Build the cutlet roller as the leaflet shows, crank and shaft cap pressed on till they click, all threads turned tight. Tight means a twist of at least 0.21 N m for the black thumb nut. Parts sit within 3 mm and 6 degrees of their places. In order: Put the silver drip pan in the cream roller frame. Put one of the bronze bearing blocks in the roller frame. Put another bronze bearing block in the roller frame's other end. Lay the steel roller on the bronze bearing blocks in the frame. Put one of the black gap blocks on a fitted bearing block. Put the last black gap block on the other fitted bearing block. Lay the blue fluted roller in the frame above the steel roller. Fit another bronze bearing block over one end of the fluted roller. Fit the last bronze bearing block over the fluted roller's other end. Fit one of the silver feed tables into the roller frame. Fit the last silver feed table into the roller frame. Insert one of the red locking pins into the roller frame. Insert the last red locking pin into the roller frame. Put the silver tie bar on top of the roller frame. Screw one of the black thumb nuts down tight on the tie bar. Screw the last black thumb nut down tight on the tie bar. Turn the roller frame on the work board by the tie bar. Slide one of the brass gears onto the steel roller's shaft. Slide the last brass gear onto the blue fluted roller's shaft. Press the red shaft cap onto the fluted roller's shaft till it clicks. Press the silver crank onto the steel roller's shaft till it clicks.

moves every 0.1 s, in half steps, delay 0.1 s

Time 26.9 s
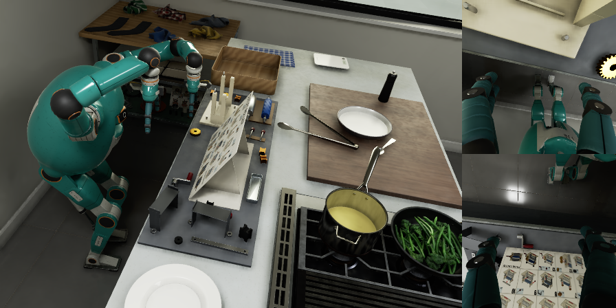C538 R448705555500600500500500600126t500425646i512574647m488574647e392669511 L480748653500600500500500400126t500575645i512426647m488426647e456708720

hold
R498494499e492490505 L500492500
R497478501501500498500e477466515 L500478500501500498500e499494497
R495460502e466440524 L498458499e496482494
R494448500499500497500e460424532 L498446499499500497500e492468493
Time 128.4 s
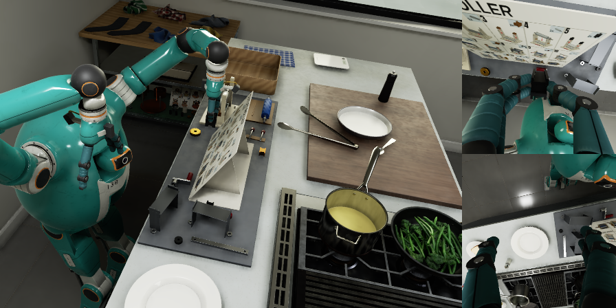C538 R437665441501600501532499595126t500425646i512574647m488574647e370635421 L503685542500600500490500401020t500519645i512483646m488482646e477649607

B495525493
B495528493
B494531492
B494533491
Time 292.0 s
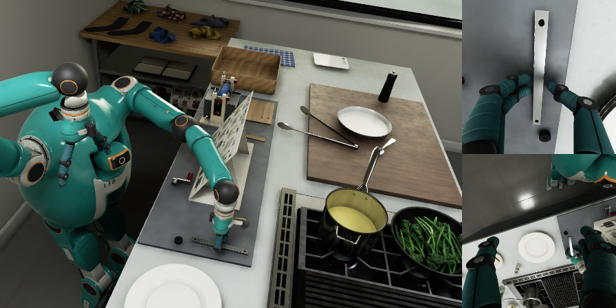C538 R427665440501600501543499590126t500425646i512574647m488574647e358635428 L519757460500600499478499402026t500522646i512479647m488479647e482693525

L500504500
hold
Lt500501499
Lm500500499
Lt500495500i500504500m500505500
Lt500492500i500505500
Lt500493500
Lt500495500i500505500m500505500
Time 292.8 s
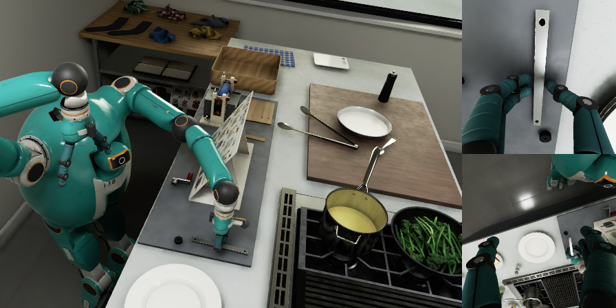C538 R427665440501600501543499590126t500425646i512574647m488574647e358635428 L519757460501600499478500402021t500519646i512481647m488481647e482693525

Lt500500501i500505500m500506500
Lt500501500i500505500
Lt500495498i500503499m500504498
Lt500485494i500510496m500510496
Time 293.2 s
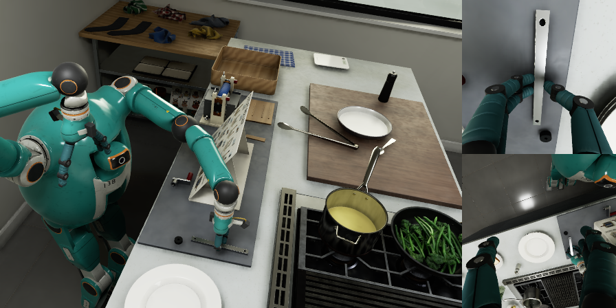C538 R427665440501600501543499590126t500425646i512574647m488574647e358635428 L519757461501600500478500402014t500516646i512485647m488484647e482693525

L499502497t500477488i500516492m500515493
L501496498t500477488i500518492m500516493
L500488500t500479489
L494470504t500478489i500519492m500517493
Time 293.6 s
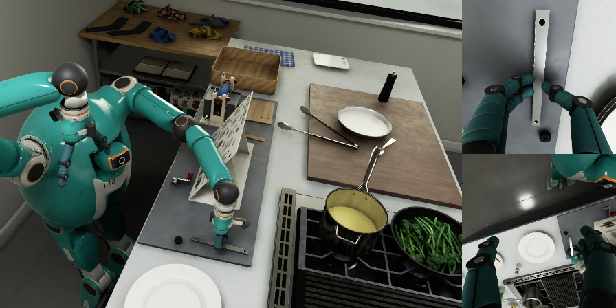C538 R427665440501600501543499590126t500425646i512574647m488574647e358635428 L519757460500600500478500402010t500513644i512486646m488485646e482693525

L489452513t500477488i500520491m500518492
L478434526499496502500
L467420537499492502500e528420562
L459408549500490500500
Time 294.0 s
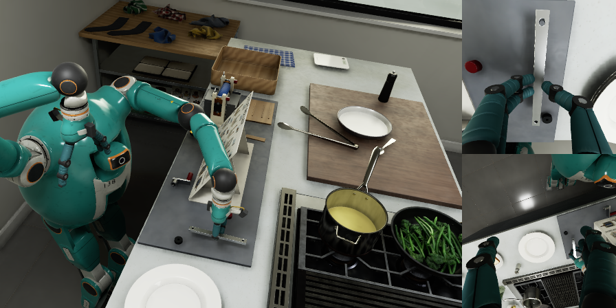C538 R427665440501600501543499590126t500425646i512574647m488574647e358635428 L515745464500600499480499402010t500513644i512486646m488485646e486684531

L451402559502488501500
L447396564501486503500
L448392566501484503500
L447394570501482503500
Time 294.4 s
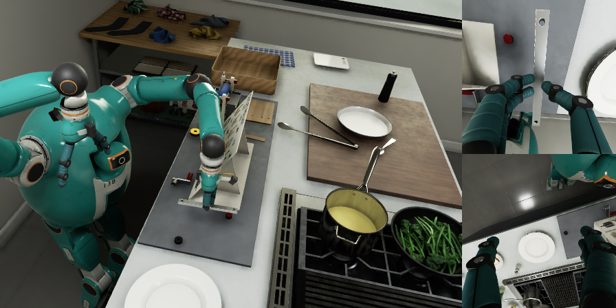C538 R427665440501600501543499590126t500425646i512574647m488574647e358635428 L505724477500600499490499401010t500513644i512486646m488485646e490665548

L445400574502482501500
L444416582502480501500e482436583
L443436592501478503500e481446591
L440460604501476503500e483460604
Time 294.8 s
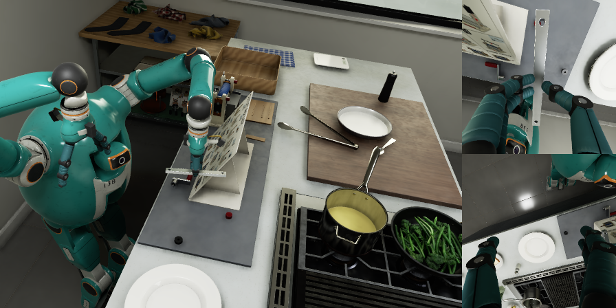C538 R427665440501600501543499590126t500425646i512574647m488574647e358635428 L493705494501600499504499400010t500513644i512486646m488485646e487650565

L441478615502472501500
L444492622502470501500
L447494626501470503500
L454498630501470503500
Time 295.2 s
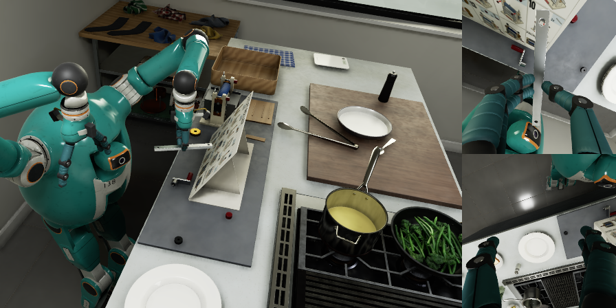C538 R427665440501600501543499590126t500425646i512574647m488574647e358635428 L480701519501600499524499403010t500513644i512486646m488485646e483643590

L462498633502468501500e458516632
L471498636502468501500t500478489e446530634
L479498637501468503500
L488502636501466503500
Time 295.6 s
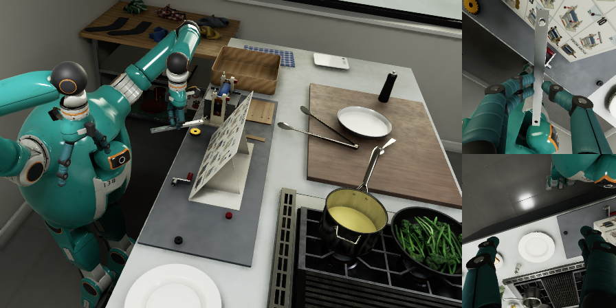C538 R427665440501600501543499590126t500425646i512574647m488574647e357634429 L472700548501600499546498411010t500513644i512486646m488486646e474647619

L498498627502468501500
L500498581502480501500
L500498530
L501498503504500501500
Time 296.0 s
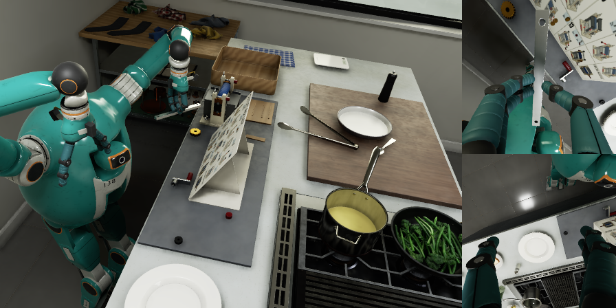C538 R427665440501600501543499590126t500425646i512574647m488574647e357635429 L471701569501600498561498421010t500513644i512486646m488486646e463661641

hold
L503500510502498501500
L508498558500486500500
L513498603500476500500
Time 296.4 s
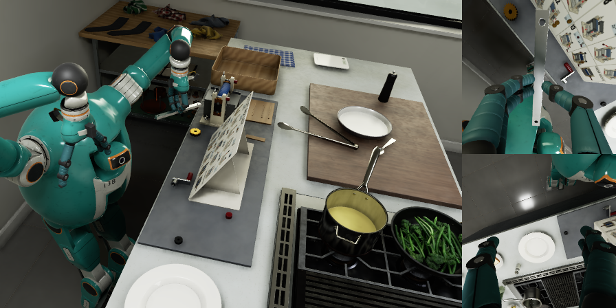C538 R427665440501600501543499590126t500425646i512574647m488574647e357635429 L472701571500600500562500422010t500513644i512486646m488486646e463662641

L513500597500478500500
L512500566500486500500e468546529
L513498545503488499500
L513498541503490499500
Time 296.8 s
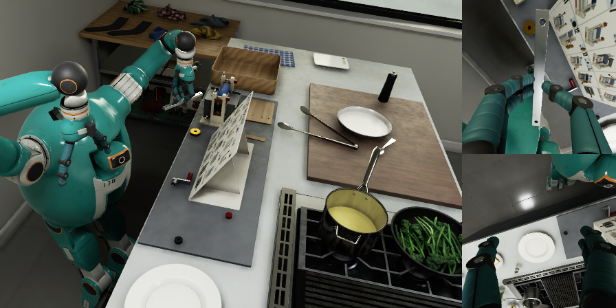C538 R427665440501600501543499590126t500425646i512574647m488574647e357634429 L474701589500600499573499431010t500513644i512486646m488486646e452674652

L512500543502490501500e467510515
L514500550500490500500e453502517
L522500568500484500500e441498516
L532498586500480500500e432498516
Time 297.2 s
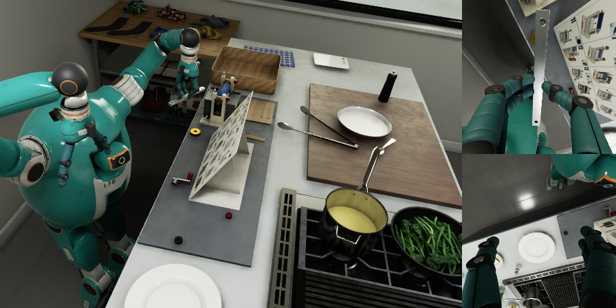C538 R427665440501600501543499590126t500425646i512574647m488574647e358635428 L478701600500600499578500438010t500513644i512486646m488486646e445678655

L541500603502478501500e438494511
L552500613503474499500e449486505
L562500621501472498500e460470498
L568502621500472500500e481456489
